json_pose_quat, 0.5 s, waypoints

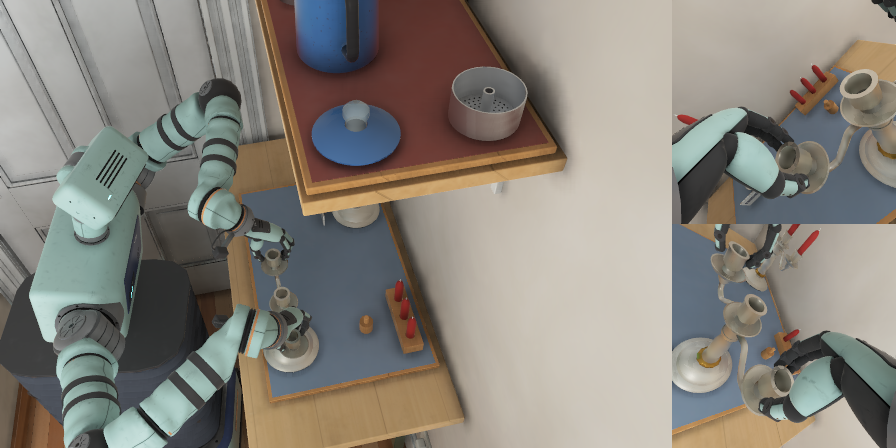R 482 -237 239, 0 -1 -100, 68 74 -1, 35, tips 12 16 104, 20 63 105, 6 63 105. L 445 -38 238, -1 0 -100, -99 -15 0, 34, tips 12 -16 104, 20 -62 106, 6 -63 105. Base. Camera 566 -798 1273, 1 63 -78, 100 -5 -3
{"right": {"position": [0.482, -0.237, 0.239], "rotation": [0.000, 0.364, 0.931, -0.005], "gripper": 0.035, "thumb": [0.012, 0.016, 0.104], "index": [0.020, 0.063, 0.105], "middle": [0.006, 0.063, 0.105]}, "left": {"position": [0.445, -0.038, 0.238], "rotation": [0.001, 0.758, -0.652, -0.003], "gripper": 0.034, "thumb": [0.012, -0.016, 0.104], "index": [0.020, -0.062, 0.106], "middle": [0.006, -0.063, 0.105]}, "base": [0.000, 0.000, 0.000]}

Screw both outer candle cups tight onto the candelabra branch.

{"right": {"position": [0.484, -0.236, 0.239], "rotation": [0.000, 0.180, 0.984, 0.004], "gripper": 0.024, "thumb": [0.013, 0.023, 0.104], "index": [0.020, 0.056, 0.105], "middle": [0.006, 0.058, 0.105]}, "left": {"position": [0.445, -0.038, 0.239], "rotation": [0.001, 0.869, -0.494, 0.000], "gripper": 0.012, "thumb": [0.013, -0.024, 0.103], "index": [0.020, -0.055, 0.105], "middle": [0.006, -0.057, 0.105]}}
